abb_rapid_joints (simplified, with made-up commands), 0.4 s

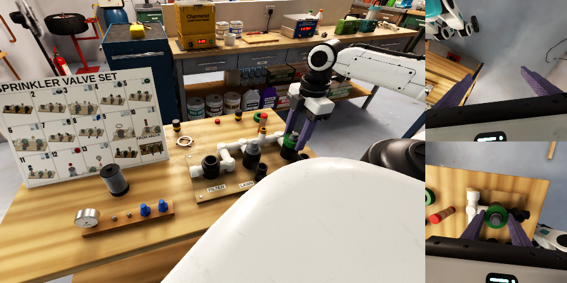R joints 90 118 -89 111 90 -91 -61, 220 -582 83, 0 0 -100, -81 58 0, 57. L joints 2 123 19 95 126 -105 15, 346 440 338, 0 0 -100, 0 100 0, 128. Torso joints 371. Base. Head -50 42. Camera 124 -64 487, 48 -57 -67, -77 -64 0
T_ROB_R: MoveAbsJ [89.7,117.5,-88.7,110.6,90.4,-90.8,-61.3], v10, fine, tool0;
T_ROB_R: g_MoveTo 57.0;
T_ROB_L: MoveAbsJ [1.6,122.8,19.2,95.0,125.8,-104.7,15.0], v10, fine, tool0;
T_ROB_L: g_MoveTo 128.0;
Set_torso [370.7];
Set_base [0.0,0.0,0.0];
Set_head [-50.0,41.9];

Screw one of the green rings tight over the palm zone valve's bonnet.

T_ROB_R: MoveAbsJ [90.0,117.8,-89.1,110.6,90.4,-90.5,-8.7], v10, fine, tool0;
T_ROB_R: g_MoveTo 47.2;
Set_head [-49.9,41.9];
